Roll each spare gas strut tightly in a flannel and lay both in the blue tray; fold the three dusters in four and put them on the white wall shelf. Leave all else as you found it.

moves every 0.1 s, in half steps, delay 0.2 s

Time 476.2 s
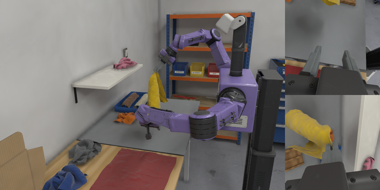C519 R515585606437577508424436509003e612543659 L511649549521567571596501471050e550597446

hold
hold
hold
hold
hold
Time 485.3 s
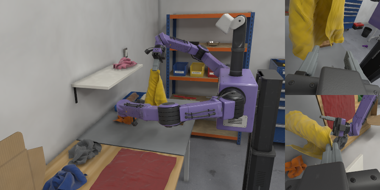C519 R515585607476576440471435429003e599571677 L511634586571526566568500427059e525603486

hold
hold
hold
hold
hold
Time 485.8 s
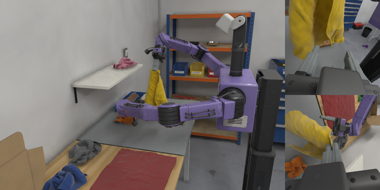C519 R515585607476576440471435429003e599571677 L511634586570526566568500427059e525603486

hold
hold
hold
hold
hold
L515504514500500500497
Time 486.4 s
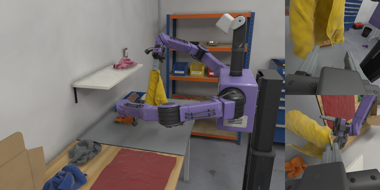C519 R515585607476576440471435429003e599571677 L511634585570526566569500427059e525603486

L530508529
L542510542500502500496
L545512545500500500494e498510513
Re498504501 L546512547e498510513
L542510542e496510516
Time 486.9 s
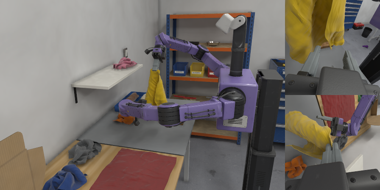C519 R515585607476576440471435429003e599571677 L514635589570526566568500427053e525603487

L532508530
hold
hold
L500500500500500500494
hold
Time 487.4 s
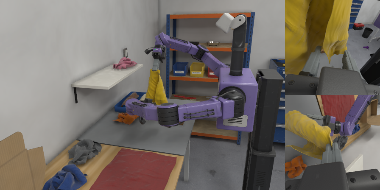C519 R515585607476576440471435429003e598571678 L522637597571526566568500427050e525605490

L499500498500500500494
L500500500
L500500500500500500495
hold
L500500500500500500494
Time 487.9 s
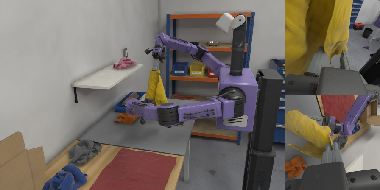C519 R515585607476576440471435429003e598571678 L522637597570526566568500427039e525605490

hold
L500500500500500500494
hold
L500500500500500500494
hold
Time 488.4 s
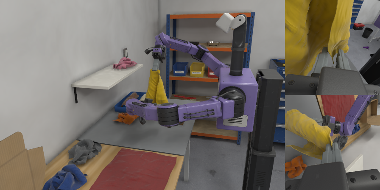C519 R515585607476576440471435429003e598571678 L522637597570526566568500427022e525605490

L502500499500500500494
hold
L500498500500500500497
hold
L500500500500500500497
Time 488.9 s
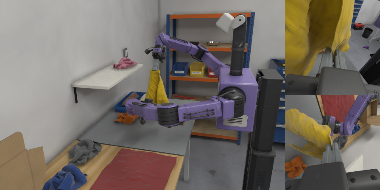C519 R515585607476576440471435429003e598571678 L522637597571526566568500427010e525605490

hold
hold
hold
hold
L500498500500500500504
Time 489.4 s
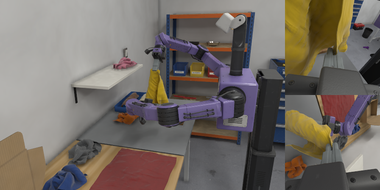C519 R515585607476576440471435429003e598571678 L522637597571526566568500427002e525605490

hold
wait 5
R507506502501514496500 L498494486494494508500
R512512505501528489500 L496490472486486515500
R516518506500538485500 L492484461481480520500
R519518507500540485500e530496510 L493482456480478523500
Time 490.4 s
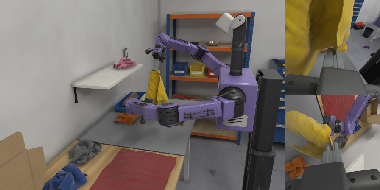C519 R516586608475577441468436430003e599570678 L522637596569528567570500428002e525604489

R519518507500540485500e528496508 L492480454480480523500
R517520509499540484500 L490482455480480523500
R517520509499540484500 L489480455479480521500
R519520507499542484500 L489482455479478521500
R519520507499542484500 L490480455479478521500
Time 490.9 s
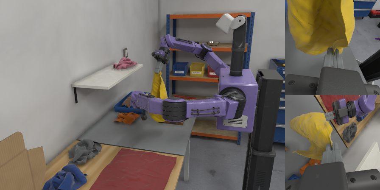C519 R519590609468580449442441444003e605569680 L520633587552548571580503440002e529594476

R519518507499542484500 L490480455480478523500
R519520509499540484500 L490480455480480523500
R519520509499540484500 L490480455478480523500
R519522507495540485500 L493476462477480522500
R518524505492540488500 L498472471475480522500
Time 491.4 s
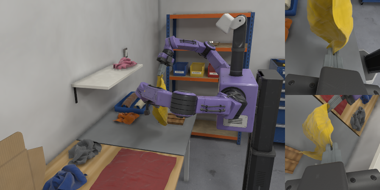C519 R523594611463583459422448465003e610566680 L518629577532565569587508452002e536583465

R518526505490538488500 L499468477475480522500
R517528507488538489500 L501466481474480525500
R517526507488538489500e519506509 L501464481474478525500
R516526506488538489500 L501464481474478525500
R518526505488538489500 L502462479473480523500
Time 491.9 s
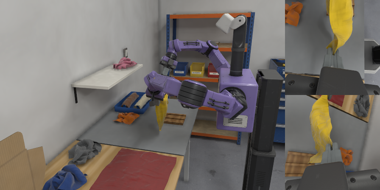C519 R527599612460585464411455492003e615565681 L517623571510580559592516463002e543572462

R518526505488538489500 L502462479473480523500
R518526505488538489500 L502462479473480523500
R518526505486538490500 L502462479474480525500
R518528505488538489500 L501462477474480525500e538446522
R516526506489536491500 L502464479475480522500
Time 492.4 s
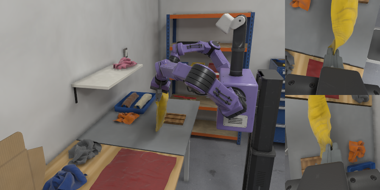C519 R531605613458585469410463521003e619565682 L518615567488590543593525474002e550559464

R511518503492526494500 L502472485484486515500
hold
L499496496497498503500
L498500499
hold
